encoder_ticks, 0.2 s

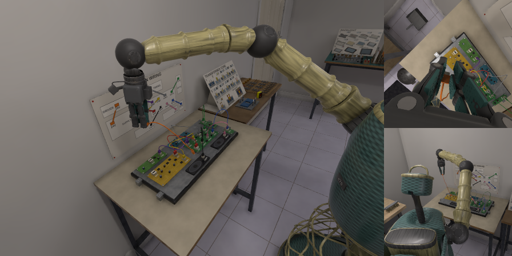R joints 127 10 57 59 131 86 33, 908 3 362, 9 1 -100, 10 -99 0, 17. Torso joints 518. Base. Camera 584 549 718, 20 -81 -55, -98 -20 -7
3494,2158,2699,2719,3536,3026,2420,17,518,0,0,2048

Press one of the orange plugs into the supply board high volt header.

3528,2167,2672,2793,3595,3035,2613,8,518,0,0,2048
